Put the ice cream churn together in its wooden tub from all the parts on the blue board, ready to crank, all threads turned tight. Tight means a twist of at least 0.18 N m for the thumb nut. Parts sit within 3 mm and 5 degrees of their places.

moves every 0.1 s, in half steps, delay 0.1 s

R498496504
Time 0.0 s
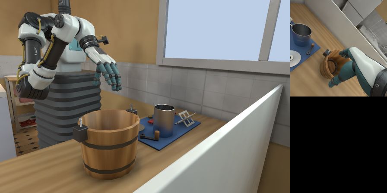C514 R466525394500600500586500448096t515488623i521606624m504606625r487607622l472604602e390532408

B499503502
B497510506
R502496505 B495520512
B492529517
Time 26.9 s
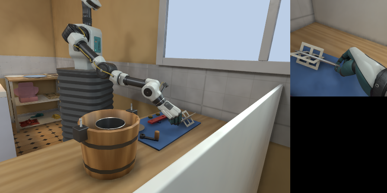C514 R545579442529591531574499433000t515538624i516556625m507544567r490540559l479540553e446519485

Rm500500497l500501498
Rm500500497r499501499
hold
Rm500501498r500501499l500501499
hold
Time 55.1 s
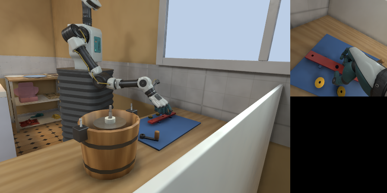C514 R533582476518596521574500433029t516517607i516577608m506544574r490540566l479539560e431538513

R499524502
R499516502
R499508502
hold
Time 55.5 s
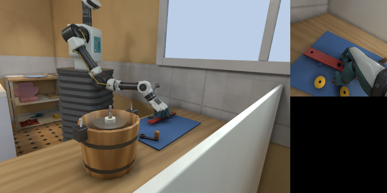C514 R533587476518596521574500433029t516517607i516577608m506544574r490540566l479539560e431538513

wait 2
Rt501505500i501495500
hold
Rt500505500i500495500
Rt500503500i500495500
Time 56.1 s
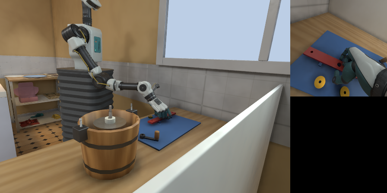C514 R533587476518596520574500433023t517520607i517573608m506544574r490540566l479539560e431538513

Ri500495500
Ri500495500
Rt500499499i500498499r500500499
Rt500504498i501495497m500500497r500500497l500500498
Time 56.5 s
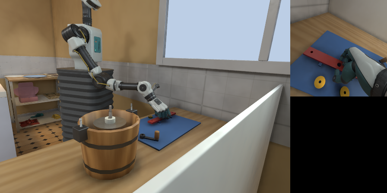C514 R533587476518596520574500433019t517522607i517568608m506544574r490540566l479539560e431538513

Rt501509497i502491496l501500497
Rt501510497i502491496m500500497r500500497
R497490503t501512497i502488496m500500497r500500497l501501497
R498480504m500500497r500500497
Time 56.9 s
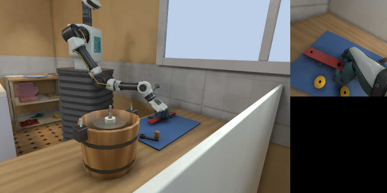C514 R533587476518596520574500433018t517523606i518568607m506544571r490540563l479539557e431538513

R497462497m500500497r500500497l500500498
R496446485501500503500m500500497r500500497l500500498
R489428462503500508500
R480418438502500510500t501512495m500500497r500501497l500501498
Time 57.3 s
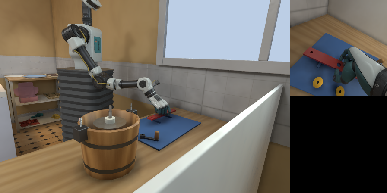C514 R532580474517596521574502433017t517523607i517568608m506544567r490540559l479540554e431538512

R468414422503500508500
R456420412502502505500i502487494m500500497l500501498
R450420407
R446426407499502502500m500501498r500501499l500501499
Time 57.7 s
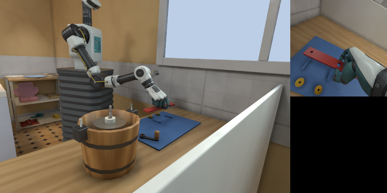C514 R525564458513597523573506432017t517524607i517568608m506544564r490541557l478541552e431536500

R442430410498502499500
R438432408496502498500
R437436407496502498500r499502499
R437436406
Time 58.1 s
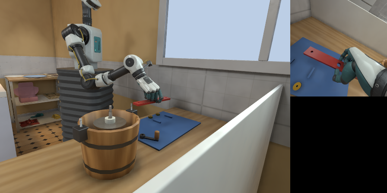C514 R511549436514597521572504431018t517524607i517568608m506545563r490542556l478542551e422534478

R436438403498500499500
R438442404496500498500
R438446399496498498500
R440450400498496499500
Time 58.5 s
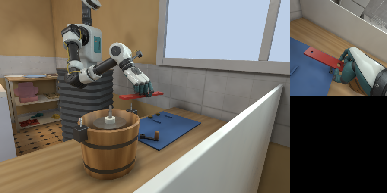C514 R500540418514597519572503431018t517524607i517568608m506545563r490543556l478542551e412528462

R440452396
R441458394500496500500
R441466392500494500500
R440476389499492497500
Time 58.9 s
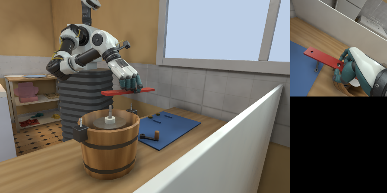C514 R488532397514597519575503434018t517524607i517568608m506545563r490543556l478542551e400514446

R442490397500492496500
R446508407501492494500
R459520431501494494500
R474524460502496496500
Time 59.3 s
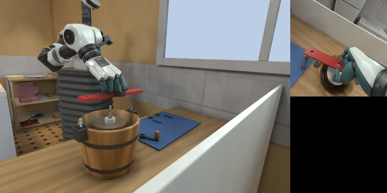C514 R477532376515596521578501438018t517524607i517568608m506545563r490543556l478542551e396503439

R488518483501498498500
R495508498
hold
hold
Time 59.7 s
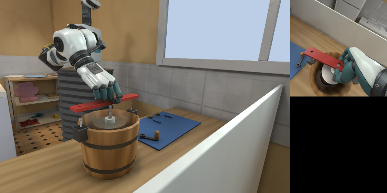C514 R474536372516596522579501439018t517524607i517568608m506545563r490543556l478542551e397502438

R498494504498500499500
R498494504
hold
hold
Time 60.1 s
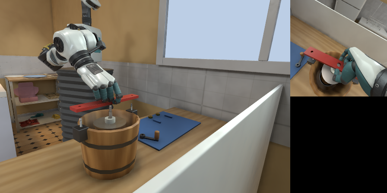C514 R474536372517596522579500439018t517524607i517568608m506545563r490543556l478542551e397502438

hold
R498494505
R498492505
hold
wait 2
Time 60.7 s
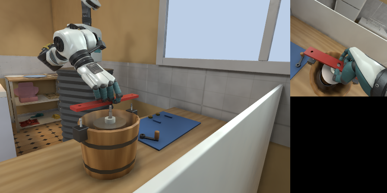C514 R474536372517596522579500439018t517524607i517568608m506545563r490543556l478542551e396502438

R497496503
R497500503500498500500
R498504504499498497500
R500506504499498497500
R498506504499498497500
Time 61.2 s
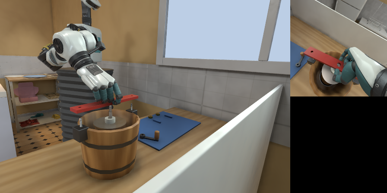C514 R475537372517596522580499440018t517524607i517568608m506545563r490543556l478542551e396502438

R498506505
R498506505
R497506503t499511496
R497506503
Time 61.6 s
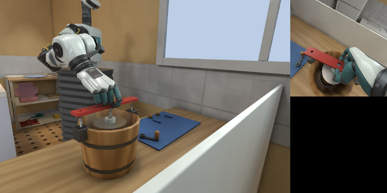C514 R474539372518596522580498441018t517524607i517568608m506545563r490543556l478542551e396503439

R498508504
R498508504
R498506504
R498506504
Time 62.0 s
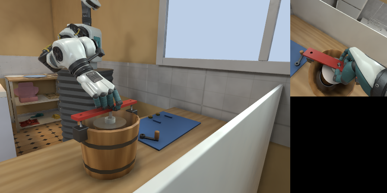C514 R474542372518596522580498441018t516524607i517568608m506545563r490543556l478542551e396504439

R498494505
hold
hold
hold
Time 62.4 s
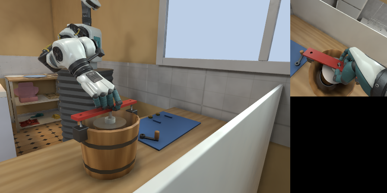C514 R474542372518596522580498441018t516524607i517568608m506545563r490543556l478542551e396504439

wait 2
R500494504
R501490503499504502500
R501490503499506502500
R500494504500506500500
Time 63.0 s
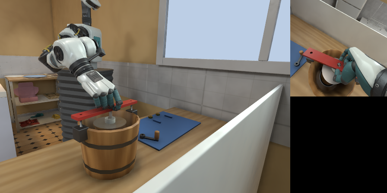C514 R475541372518596521579499439018t516524607i517568608m506545563r490543556l478542551e396504439

R498502505
R498506504
R498506504t501511496
R498506504
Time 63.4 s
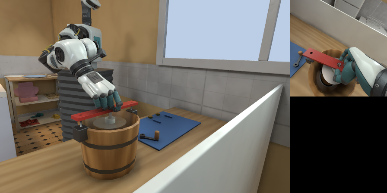C514 R475543372518596521578499438018t516524607i517568608m506545563r490543556l478542551e396505439

R498506504
R498506504
R498506504
R498506504
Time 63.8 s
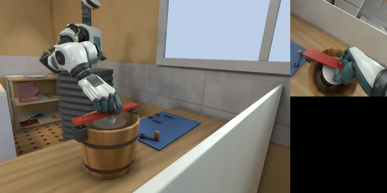C514 R475545372518596521578499438018t516524607i517568608m506545563r490543556l478542551e397505440

R498506505
R498504505
R498504504
R498502504
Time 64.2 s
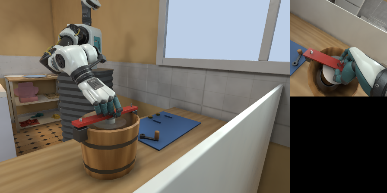C514 R475547372518596521578499438018t516524607i517568608m506545563r490543556l478542551e397506440

R498500504
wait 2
Rt502510497i502489495
Rt501504499i501495498
Rt500499500i500501500
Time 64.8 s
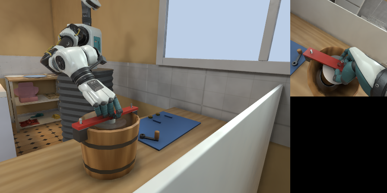C514 R475548372518596521578499438018t516524607i517568608m506545563r490543556l478542551e397506441

R498492504t499497500i499503500
R498482504t499495500i499505500
R498468504t497492500i499510499m500499504r500498504l501498502
R498452504t499495499i499507499m500499506l500499503
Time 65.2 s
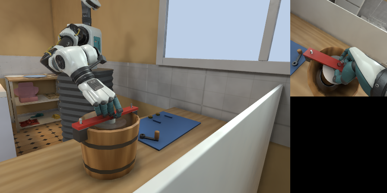C514 R475547372518596521578499438022t516521607i517571608m506545563r490543556l478542551e397506440

R498440504t501498499m500500506r500498507l501498505
R498442504m500500506l500499504
R498454504m500500506r500500504
R498474504r500500502l500500502
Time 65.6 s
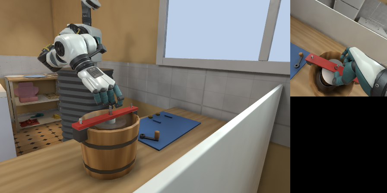C514 R475536372518596521578499438030t516516607i516578607m506544571r490540563l478539557e396502438

Rr500500502
Ri500499500r500500502l501500502
hold
hold
hold
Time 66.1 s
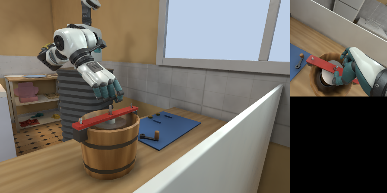C514 R475534372518596521578499438029t516516607i516577608m506544574r490541566l479539559e396502438

hold
Rt501499504i500503506m500500505
Rt503491512i501512514m499502521
Rt499482516i505522516m499522542
Rt498477511i507523509m500555543
Rt498481504i506511503m501553527
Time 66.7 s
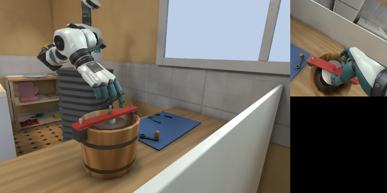C514 R475535372518596521578499438058t517503622i519597624m505554609r490541566l479539559e396502438

Rm501535508
Rt499496500i502502500m501517500
Rt499498500
hold
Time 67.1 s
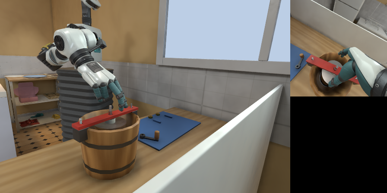C514 R475535372518596521578499438096t515488623i524604625m506604626r490541566l479539559e396502438

R499494506t500510501i500493501m500494500
R507494519497494501500t500516501i500485501m500488500
R517492534497486503500t500515501i500486501m500488500
R533494559495476502500t500513500i500489500m500488500
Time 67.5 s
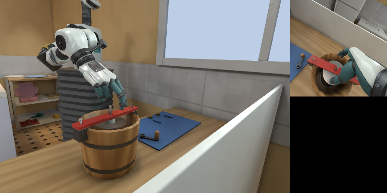C514 R476534374517596521580499440080t515500624i524594626m506597625r490541566l479539559e396502438

R544492577493470501500t500514500i500489500m500488500
R550500598491464500500t500514500i500490500m500488500
R554504608491458500500t500505500i500489500m500488500
R552512614493458501500t500503500i500495500m500495500
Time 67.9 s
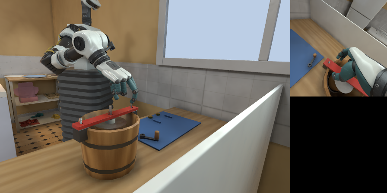C514 R485534390512598519591497459050t515516624i524581626m506582625r490541566l479539559e397506440

R551516615493458501500t500502500i500495500m500495500
R545524613493460501500m500496500
R542528616495458502500i500497500m500498500
R538532614495460502500t501508499i499495499m500495499r500500498l500500499
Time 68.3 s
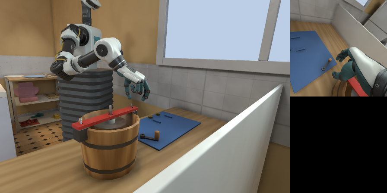C514 R496540415504599516600497491041t515518624i524574626m506575625r490541566l479539559e406517449

R537534616496460500500t500501500i500500499m500499500r500499500l500500501
R534538614496462500500i500502500
R532538613496462500500r500500501
R531540615496460500500m500501500
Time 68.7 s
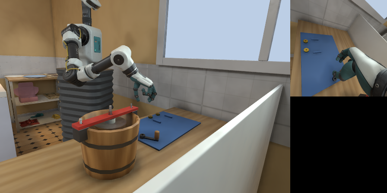C514 R503547435500599513599498515039t515520624i524574625m506574625r490540566l478539560e412524458

R531538615494462499500
R528540616494462499500
R527540615496462500500
R527542615496462500500
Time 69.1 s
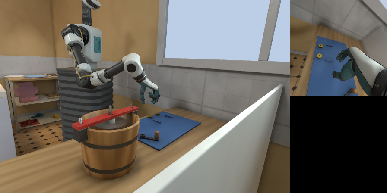C514 R510557460497600508590499544040t515519624i524575625m506574625r490540566l478539560e424533478

R527542615494464499500
R524542616493464497500
R520540615494464495500
R516536604495468496500
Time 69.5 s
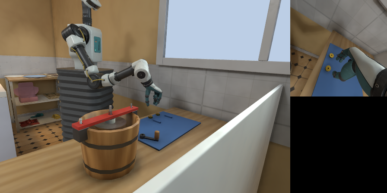C514 R515565480497600504578500563040t515519624i524575625m506574625r490540566l478539560e430535492

R514532590495474496500
R509524568495480496500
R504516548497486497500
R502506525
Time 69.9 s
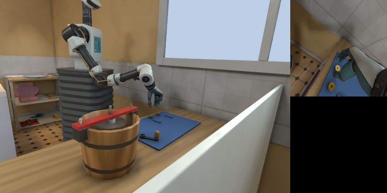C514 R518572497499600500565500576040t515519624i524575625m506574625r490540566l478539560e434536508

R500500511
R498496504500500500500
R499496502
hold
B500496499
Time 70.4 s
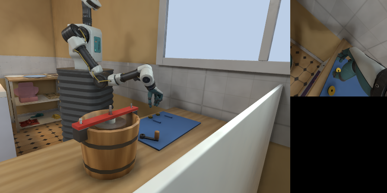C514 R518572499500600500564500577040t515519624i524575625m506574625r490540566l478539560e434536509

B501486497
B502473495
B502465494
B502465494
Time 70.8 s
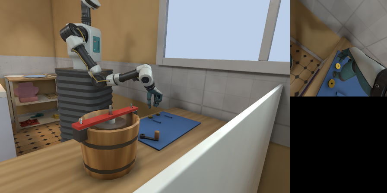C514 R517572491500600500565501576040t515519624i524575625m506574625r490540566l478539560e433536503

B502472495
B501486498
hold
hold
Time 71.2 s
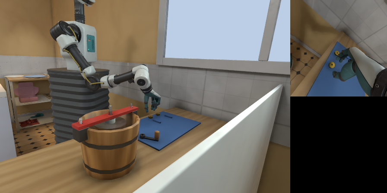C514 R513573477500600501566500575040t515519624i524575625m506574625r490540566l478539560e429536491

hold
hold
hold
hold
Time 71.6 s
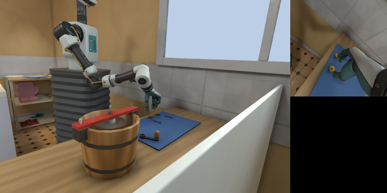C514 R513572480500600500566500575040t515519624i524575625m506574625r490540566l478539560e429536491

hold
hold
hold
hold
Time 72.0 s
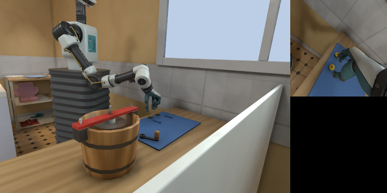C514 R513572479500600500566500575040t515519624i524575625m506574625r490540566l478539560e429536491

R499506502
R501516503
R500530504
R499536506
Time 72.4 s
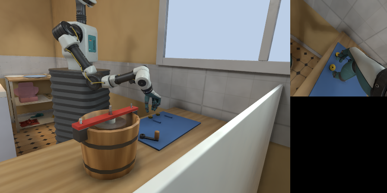C514 R514575479500600500566500575040t515519624i524575625m506574625r490540566l478539560e429536491

R499538506
R500532504
R499524502
R497518501
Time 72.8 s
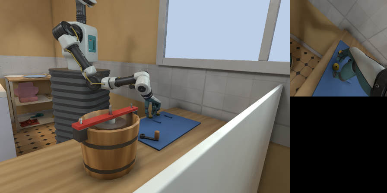C514 R514583480499600500566500575040t515519624i524575625m506574625r490540566l478539560e428536491

hold
hold
R499496502
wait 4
R500498500
hold
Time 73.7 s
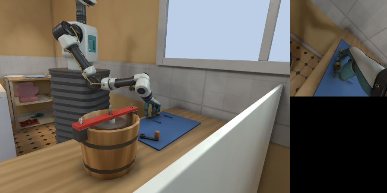C514 R514585480500600500566500575040t515519624i524575625m506574625r490540566l478539560e428536491

R500498500
hold
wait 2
Rt500505500i500495500m500495500
hold
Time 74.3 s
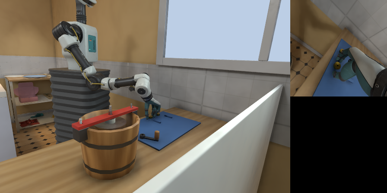C514 R514585479500600500566500575040t515519624i524575625m506574625r490540566l478539560e428536491

Rt500505500i500495500m500495500
Rt500504500i500495500m500495500
Rt500504500i500495500m500495500
Rt500504500i500494500m500495500
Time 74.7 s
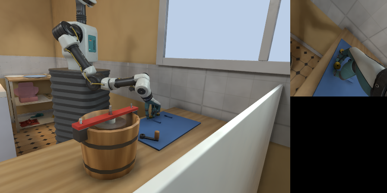C514 R514585479500600500566500575028t515525624i524568626m506568625r490540566l478539560e428536491

Rt500505500i500494500m500495500
Rt500502499i500499499m500499499
Rt500508498i499497499m500497499r500500499l501500498
Rt501514496i499495498m500495498r500500497
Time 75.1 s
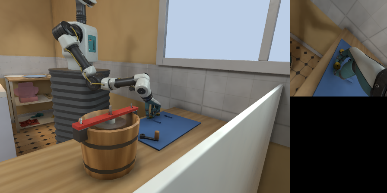C514 R514585479500600500566500575023t515526625i524564626m506565625r490540566l478539560e428536491

R499490502t501515496i499493498m500494498l501500497
R499480502t501515496i499492498m500493497r500500497
R497466497r500500497l501500497
R497452488r500500497
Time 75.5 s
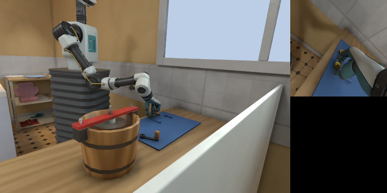C514 R514582479500600500566500575021t515528624i524564625m507564625r490540562l479540556e428536491

R493438466501502503500r500500497l500500498
R487428441501504503500r500501497l500500498
R480424418501506503500
R476426408500506500500r500501498l500501498
